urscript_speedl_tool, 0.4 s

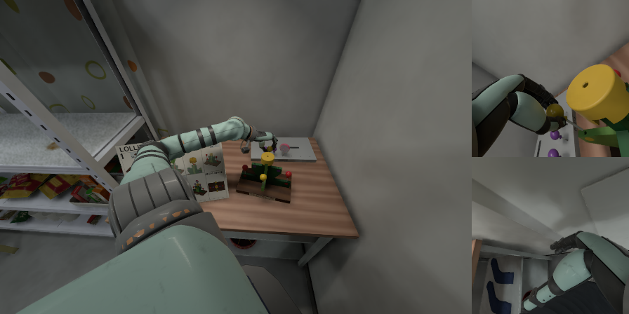R 245 583 -189, -12 27 95, 74 67 -10, 81, tips 13 -10 103, 18 89 104, 3 90 105. L 125 463 521, 32 94 11, -91 33 -24, 19, tips 13 -23 105, 17 -54 106, 4 -54 105. Base. Head 56 42. Camera 639, -4 70 72, 100 5 0

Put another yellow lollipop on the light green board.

speedl(in_tool([0.000, 0.000, 0.000, 0.00, 0.00, 0.00]), a=5) # right
rq_move(0) # right
set_thumb([0.000, 0.000, 0.000]) # right
set_index([0.000, 0.000, 0.000]) # right
set_middle([0.000, 0.000, 0.000]) # right
speedl(in_tool([0.001, 0.008, 0.017, 0.01, -0.04, 0.01]), a=5) # left
rq_move(243) # left
set_thumb([0.000, 0.000, 0.000]) # left
set_index([0.000, 0.000, 0.000]) # left
set_middle([0.000, 0.000, 0.000]) # left
set_base([0.000, 0.000, 0.000])
set_head([0.00, 0.00])
